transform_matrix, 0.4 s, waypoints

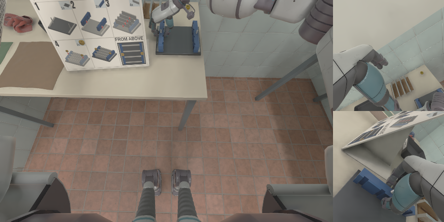R 824 27 48, 16 6 -99, 1 100 6, 24, tips 22 34 153, 29 79 155, 5 79 155. L 865 0 586, 0 0 -100, -100 0 0, 119, tips 22 14 152, 30 -130 154, 6 -130 154. Base. Head 0 69. Camera 182 0 554, 36 0 -93, 0 -100 0
right matrix: -0.987 0.011 0.161 0.824 0.020 0.998 0.056 0.027 -0.160 0.058 -0.985 0.048; gripper: 0.024; thumb: 0.022 0.034 0.153; index: 0.029 0.079 0.155; middle: 0.005 0.079 0.155
left matrix: -0.001 -1.000 0.002 0.865 -1.000 0.001 0.000 0.000 0.000 -0.002 -1.000 0.586; gripper: 0.119; thumb: 0.022 0.014 0.152; index: 0.030 -0.130 0.154; middle: 0.006 -0.130 0.154
base: 0.000 0.000 0.000
head: -0.001 1.200

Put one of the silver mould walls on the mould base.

right gripper: 0.041; thumb: 0.021 0.027 0.153; index: 0.029 0.088 0.155; middle: 0.005 0.088 0.155
left matrix: -0.001 -1.000 0.002 0.864 -1.000 0.001 0.000 0.000 0.000 -0.002 -1.000 0.588
